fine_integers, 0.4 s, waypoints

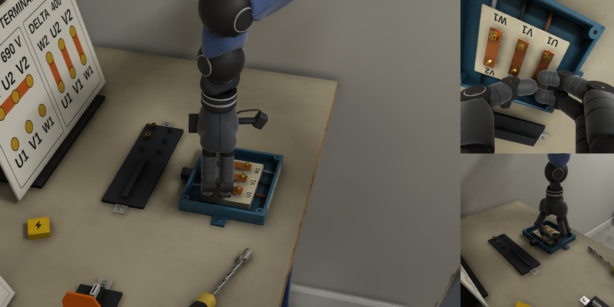R 675 -135 830, 2 2 -100, -69 72 0, 0, tips 0 -12 159, 15 10 160, -15 8 158. Base. Camera -25 680 1718, 50 -62 -60, -77 -64 2
67540,-13519,83010,-11615,28845,201,0,0,-1203,15866,1517,976,15979,-1517,791,15846,0,0,0

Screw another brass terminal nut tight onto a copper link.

67709,-13994,83032,260,31040,-55,0,0,-897,15632,1517,795,15871,-1517,815,15864,-10,15,0
